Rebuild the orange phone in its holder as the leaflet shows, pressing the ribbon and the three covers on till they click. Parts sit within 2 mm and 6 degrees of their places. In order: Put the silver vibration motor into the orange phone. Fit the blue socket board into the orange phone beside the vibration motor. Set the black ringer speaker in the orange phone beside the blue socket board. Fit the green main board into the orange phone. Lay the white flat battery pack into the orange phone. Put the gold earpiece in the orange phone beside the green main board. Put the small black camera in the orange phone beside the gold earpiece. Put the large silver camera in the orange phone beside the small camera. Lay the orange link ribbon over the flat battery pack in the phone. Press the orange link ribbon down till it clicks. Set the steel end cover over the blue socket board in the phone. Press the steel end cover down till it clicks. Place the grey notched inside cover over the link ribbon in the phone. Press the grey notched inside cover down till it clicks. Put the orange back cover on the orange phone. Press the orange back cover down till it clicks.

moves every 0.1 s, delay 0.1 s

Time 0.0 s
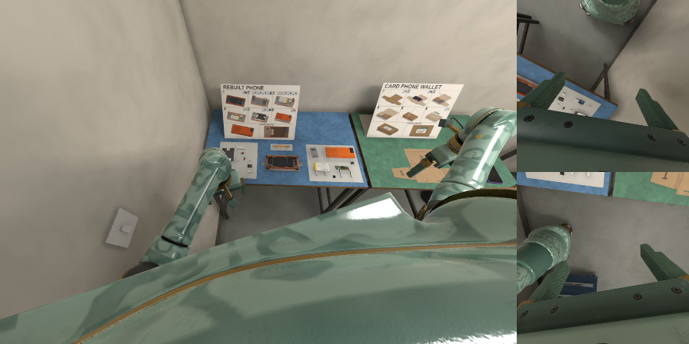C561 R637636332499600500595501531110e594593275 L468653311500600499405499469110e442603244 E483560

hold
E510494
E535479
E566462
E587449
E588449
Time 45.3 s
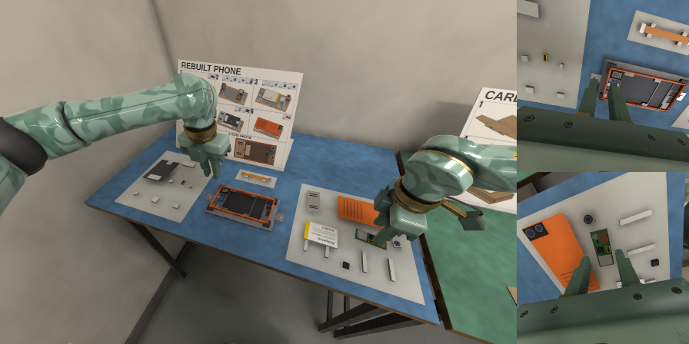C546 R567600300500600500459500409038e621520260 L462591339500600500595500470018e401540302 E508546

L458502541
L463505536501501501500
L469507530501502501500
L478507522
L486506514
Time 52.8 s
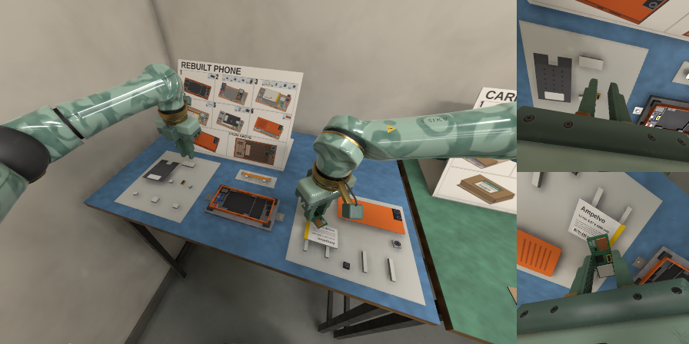C546 R528598311500600500406500465028e595522285 L440594360499600500594500467018e399543301 E508546

R447500516500532500500
R448502515500532501500
R454505514501529501500
R462507512501524500500
R475509508501516500500
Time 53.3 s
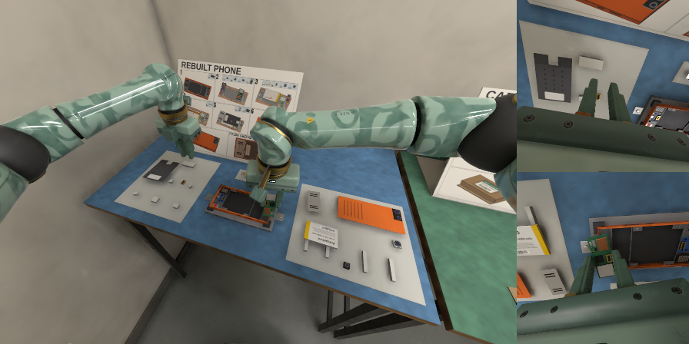C546 R502599319500600499402500519028e570527294 L441594360499600500594500467018e399543301 E508546

R486510505501510500500
R494507503
hold
hold
R501499499
hold
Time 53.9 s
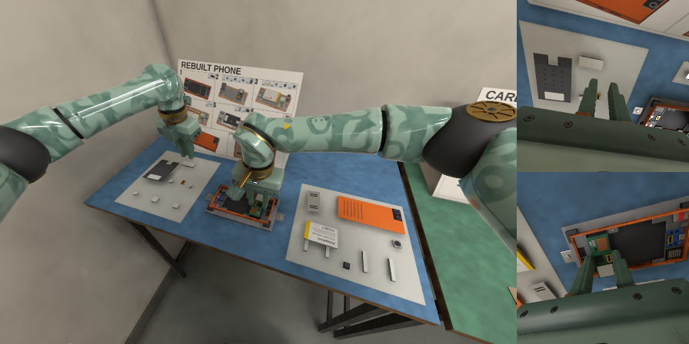C546 R496603321500600500405501531028e562531296 L441594360500600500594500467018e399543301 E508546

R500502499
R500505498
R500505498
R500503499
R500502499
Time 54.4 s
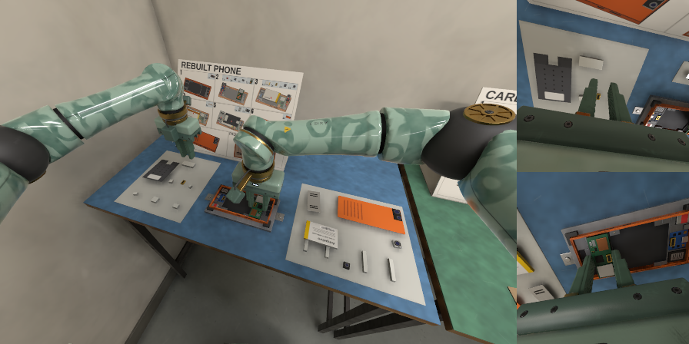C546 R496604320500600500405500531028e562532296 L441594360500600500594500467018e399543301 E508546

hold
hold
hold
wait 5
R501499499499500500506
hold
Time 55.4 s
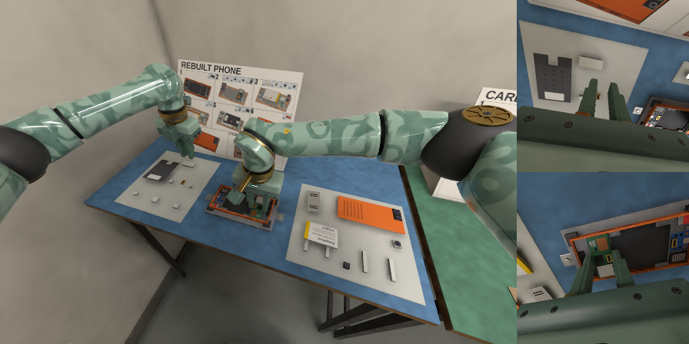C546 R496605320500600500405500531028e562532296 L440594360500600500594500467018e399543301 E508546

hold
hold
R500497499
R500492499
R504487498
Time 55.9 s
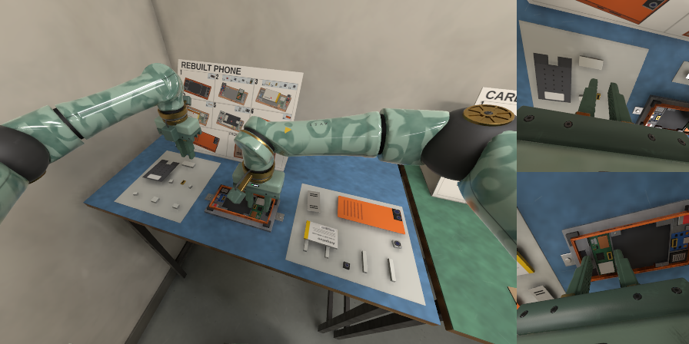C546 R496604320500600499405501531034e562532296 L441594360500600500594500467018e399543301 E508546

R511484495
R525485489497501501540
R542487482495501502540
R555490478493501502533
R559494476492501502500
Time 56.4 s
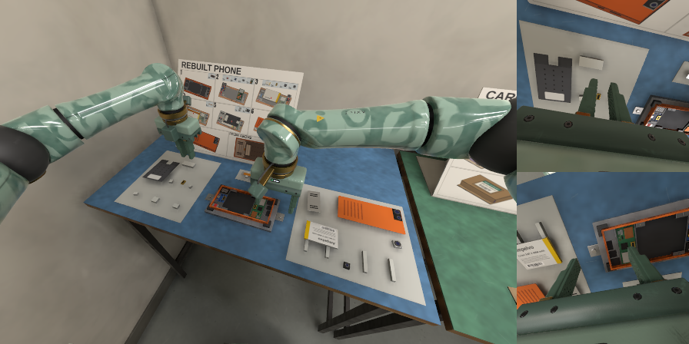C546 R509597315498600495405500532087e574528294 L441594360500600499594500467018e399543301 E508546

R555498477492501501500
R548502479493501501500
R538504483495500501500
R526506488496500500500
R515506493
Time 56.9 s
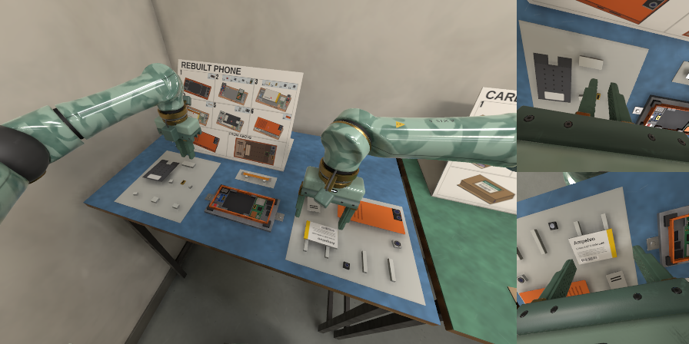C546 R534597305495599484406501533088e599528283 L440594360500600500594500467018e399543301 E508546

hold
hold
hold
R500507498499500500500
R499515496
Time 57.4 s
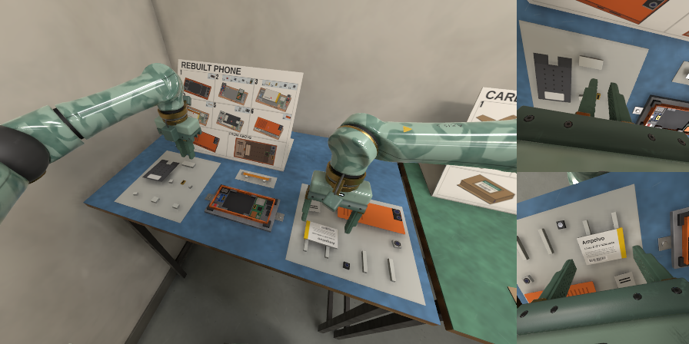C546 R536599304496598483406502533088e601528282 L440594360500600500594500467018e399543301 E508546

R498518495499499500500
R498516496499499500500
R499513497499499500500
R499510497
R500505498
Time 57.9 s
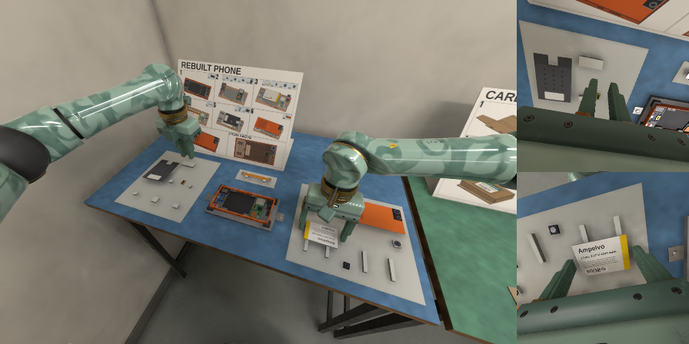C546 R535607302496598480405503532088e600533283 L441594360500600500594500467018e399543301 E508546

R500501499500500500487
hold
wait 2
R500499500500500500496
R500494500
R499489499
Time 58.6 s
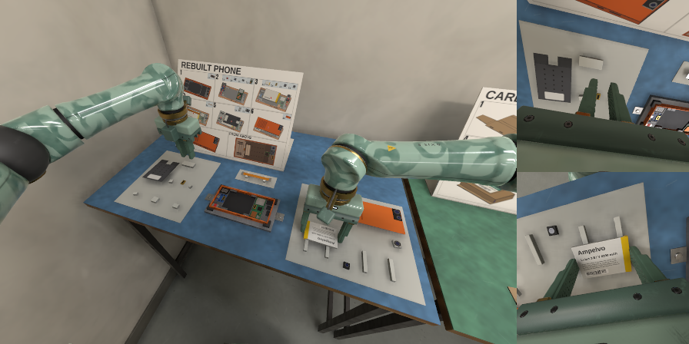C546 R535608302496598480405503532079e600534283 L440594360499600500594500467018e399543301 E508546

R497487500
R494487502500498500500
R489489505501486500500
R485490507502472500500
R482491508502465500500
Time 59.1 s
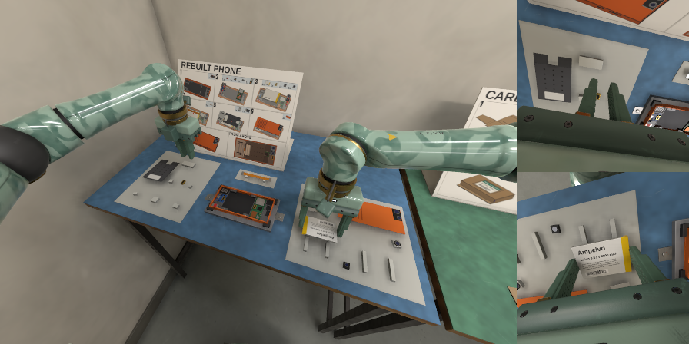C546 R533602303498598480403503524078e598530284 L440594360499600500594500467018e399543301 E508546

R481493508502464500500
R481494508503463501500
R481495509503463502500
R480495509502463502500
R479496509502463501500
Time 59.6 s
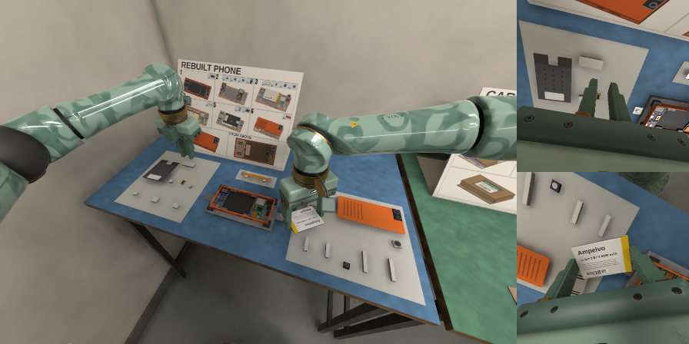C546 R523599308508599487408502460078e584524290 L440594360499600500594500467018e399543301 E508546

R479496510502464502500
R479497509502463502500
R479498509502463502500
R479498509501464503500
R478498510500464503500
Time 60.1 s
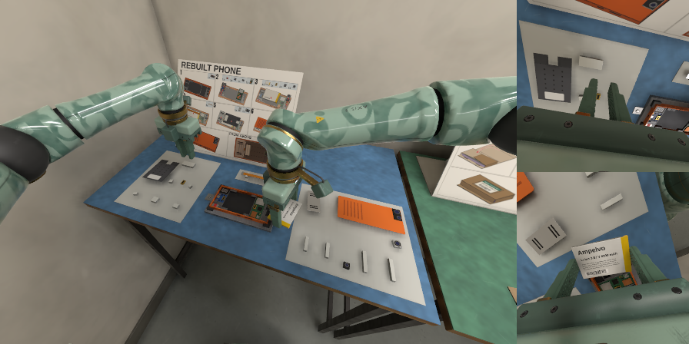C546 R512597313511599496453502412078e571520293 L440594360499600500594500467018e399543301 E508546

R478499509500463503500
R478500509500463502500
R478500508500463502500
R478500508500463503500
R478500508499463503500
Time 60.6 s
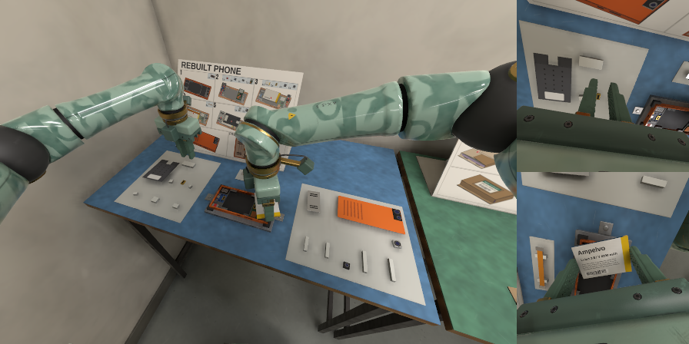C546 R501597318507600501517500401078e562519294 L441594360499600500594500467018e399543301 E508546

R478501509499463502500
R478502508499463502500
R478504507499463502500
R480505507498464502500
R483506506498468501500
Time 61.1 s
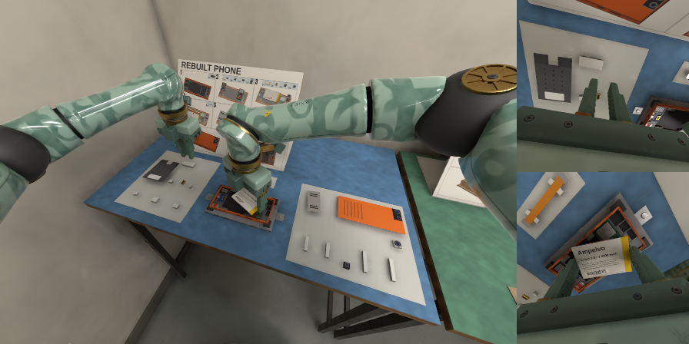C546 R489599322502600502575500434078e552522295 L441594360499600500594500467018e399543301 E508546

R486507505499473501500
R491507503500483500500
R496506501500491500500
hold
hold
